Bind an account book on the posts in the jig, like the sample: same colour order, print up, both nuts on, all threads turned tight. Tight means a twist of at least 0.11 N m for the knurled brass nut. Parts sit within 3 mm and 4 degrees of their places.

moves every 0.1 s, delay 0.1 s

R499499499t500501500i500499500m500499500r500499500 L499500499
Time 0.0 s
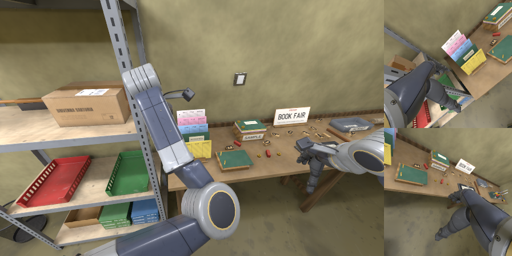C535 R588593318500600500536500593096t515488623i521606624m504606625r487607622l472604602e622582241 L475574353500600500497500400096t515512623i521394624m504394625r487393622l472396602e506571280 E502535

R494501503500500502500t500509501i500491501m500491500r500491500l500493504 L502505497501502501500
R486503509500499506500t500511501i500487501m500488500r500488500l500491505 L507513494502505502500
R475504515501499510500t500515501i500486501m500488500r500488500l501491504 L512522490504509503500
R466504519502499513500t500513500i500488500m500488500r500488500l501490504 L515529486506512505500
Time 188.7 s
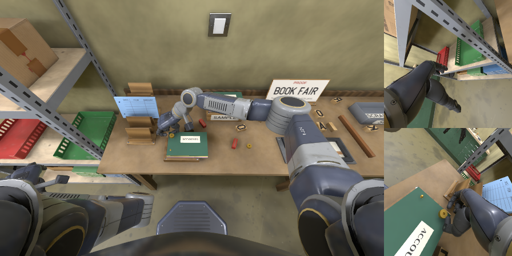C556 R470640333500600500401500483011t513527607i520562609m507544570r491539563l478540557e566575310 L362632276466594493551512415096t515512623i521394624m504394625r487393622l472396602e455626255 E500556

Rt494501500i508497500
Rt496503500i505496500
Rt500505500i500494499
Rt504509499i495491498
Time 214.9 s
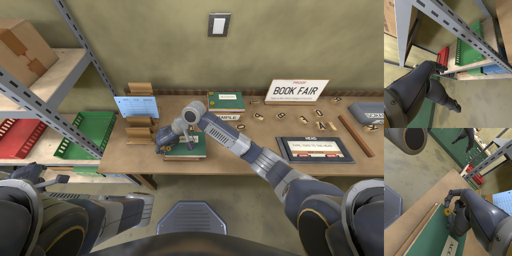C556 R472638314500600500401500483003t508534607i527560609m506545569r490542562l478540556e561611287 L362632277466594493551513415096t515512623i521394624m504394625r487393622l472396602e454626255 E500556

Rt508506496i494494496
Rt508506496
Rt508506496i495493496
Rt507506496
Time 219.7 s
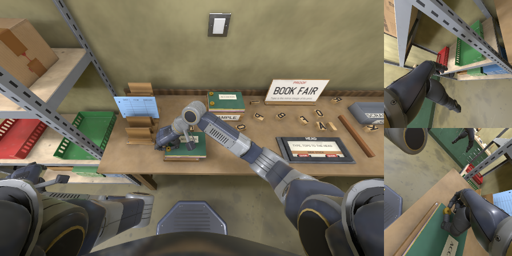C556 R472638314500600500401500483010t519530606i518564608m506545569r490542562l478540556e561611287 L362632277466594493551513415096t515512623i521394624m504394625r487393622l472396602e454626255 E500556

Rt489501500i509499500
Rt487503500i512496500
Rt490504500i508495500
Rt497505499i503494499
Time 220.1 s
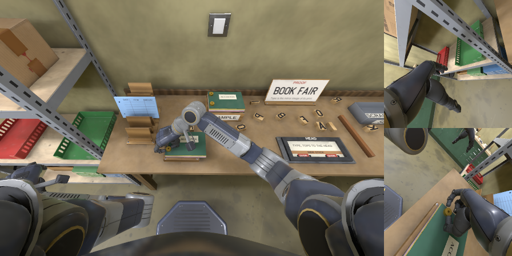C556 R472638314500600500401500483011t509529606i526565608m506545569r490542562l478540556e561611287 L362632277466594493551513415096t515512623i521394624m504394625r487393622l472396602e454626255 E500556

Rt503508499i497492498
Rt507509498i495491497
Rt507506499
Ri496494497
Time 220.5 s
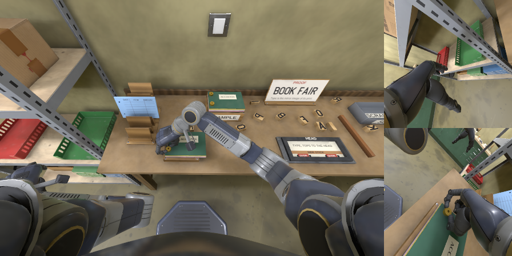C556 R472638314500600500401500483002t506535606i528559608m506545569r490542562l478540556e561611287 L362632277466594493551513415096t515512623i521394624m504394625r487393622l472396602e454626255 E500556

Rt507505498i495494497
Rt508505497i494494496
Rt509505496i494494496
Rt509505496i494494496
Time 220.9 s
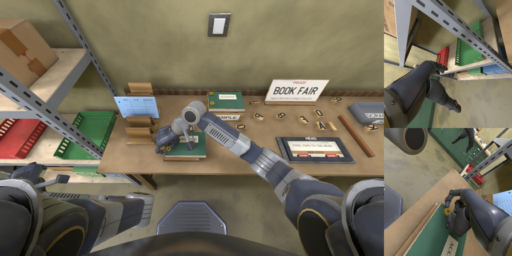C556 R472638314500600500401500483004t509534607i526561609m506545569r490542562l478540556e561611287 L362632277466594493551513415096t515512623i521394624m504394625r487393622l472396602e454626255 E500556

Rt508506496
Rt507506496i497491496
Ri499491496
Rt502498499i498500499
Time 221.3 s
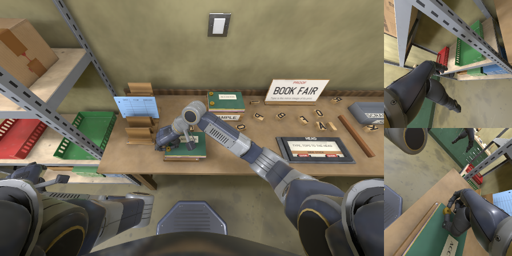C556 R472638314500600500401500483007t517532607i519563609m506545569r490542562l478540556e561611287 L362632277466594493551513415096t515512623i521394624m504394625r487393622l472396602e454626255 E500556

Rt502497499i499503499
Ri499504500
Rt497498500i503503500
Rt491500500i508500500
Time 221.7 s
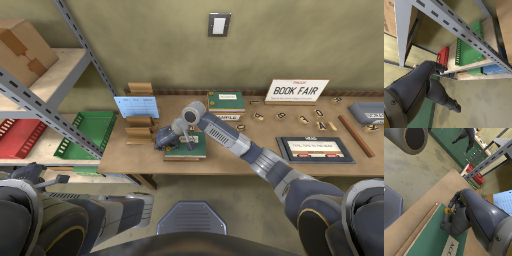C556 R472638314500600500401500483011t519529606i517565608m506545569r490542562l478540556e561611287 L362632277466594493551513415096t515512623i521394624m504394625r487393622l472396602e454626255 E500556

Rt487502500i512497500
Rt488503500i510496500
Rt494504500i504495500
Rt501507499i498492498
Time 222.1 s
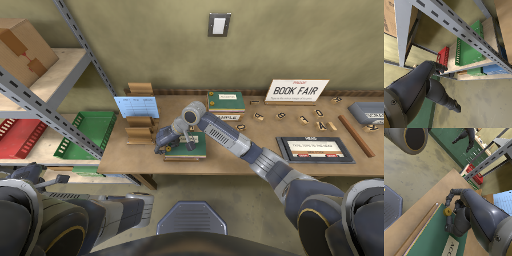C556 R472638314500600500401500483009t507530606i529564609m506545569r490542562l478540556e561611287 L362632277466594493551513415096t515512623i521394624m504394625r487393622l472396602e454626255 E500556

Rt506509498i495490497
Rt507507498
Ri496494497
Rt507506498i495494497
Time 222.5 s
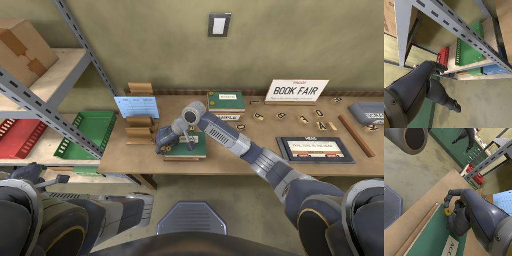C556 R472638314500600500401500483003t507534606i528559608m506545569r490542562l478540556e561611287 L362632277466594493551513415096t515512623i521394624m504394625r487393622l472396602e454626255 E500556

Rt508505497
Rt508505497i494494496
Rt509505497
Rt509506496i495493496
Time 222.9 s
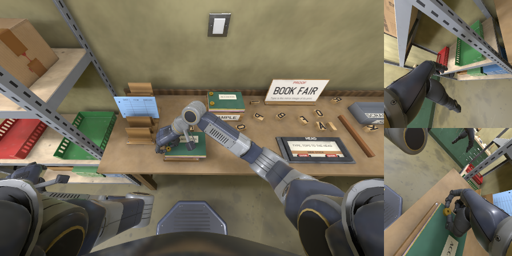C556 R472638314500600500401500483005t510533607i525561610m506545569r490542562l478540556e561611287 L362632277466594493551513415096t515512623i521394624m504394625r487393622l472396602e454626255 E500556

Rt508506496i496492496
Rt507507496
Rt503499499i498499499
Rt502498499i499502499
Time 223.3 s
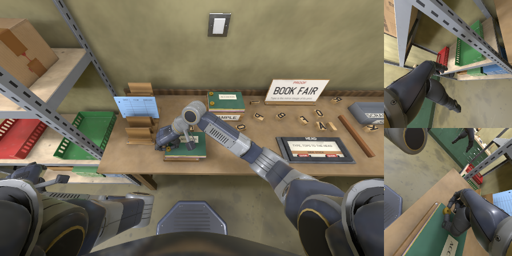C556 R472638314500600500401500483007t518532607i518563609m506545569r490542562l478540556e561611287 L362632277466594493551513415096t515512623i521394624m504394625r487393622l472396602e454626255 E500556

Rt501497499i499504499
Rt499497499i501504499
Rt494499500i506502500
Rt489501500i511498500
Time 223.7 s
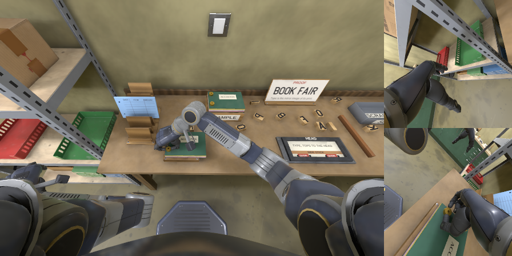C556 R472638314500600500401500483012t519529606i517566608m506545569r490542562l478540556e561611287 L362632277466594493551513415096t515512623i521394624m504394625r487393622l472396602e454626255 E500556

Rt487503500i512495500
Rt491504500i507494500
Rt498506500i501493499
Rt504509499i495491498
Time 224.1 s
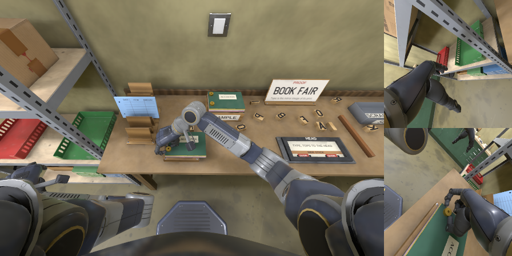C556 R472638314500600500401500483008t506531606i530563608m506545569r490542562l478540556e561611287 L362632277466594493551513415096t515512623i521394624m504394625r487393622l472396602e454626255 E500556

Rt506509498i494491497
Rt506506498i495494497
Rt507505498
Rt508505497
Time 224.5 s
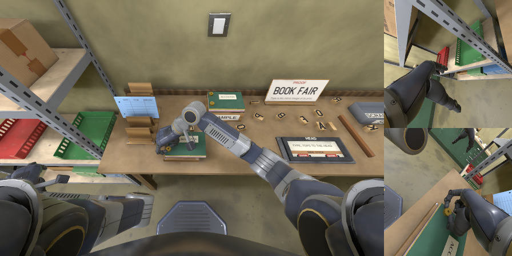C556 R472638314500600500401500483002t506535607i528559609m506545569r490542562l478540556e561611287 L362632277466594493551513415096t515512623i521394624m504394625r487393622l472396602e454626255 E500556

Rt508505497i495494496
Rt509505496i494494496
Rt509506496i494494496
Rt508506496i495493496
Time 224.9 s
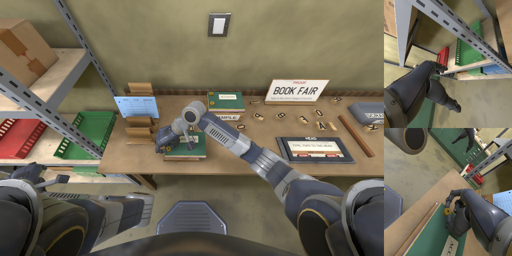C556 R472638314500600500401500483005t511533607i524562609m506545569r490542562l478540556e561611287 L362632277466594493551513415096t515512623i521394624m504394625r487393622l472396602e454626255 E500556

Rt507506496
hold
Rt502498499i499501499
Rt501497499i499504499
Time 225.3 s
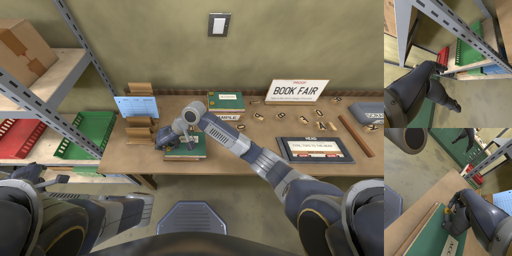C556 R472638314500600500401500483007t518532607i518563609m506545569r490542562l478540556e561611287 L362632277466594493551513415096t515512623i521394624m504394625r487393622l472396602e454626255 E500556

hold
Rt496498500i504503500
Rt490500500i509499500
Rt487502500i512496500
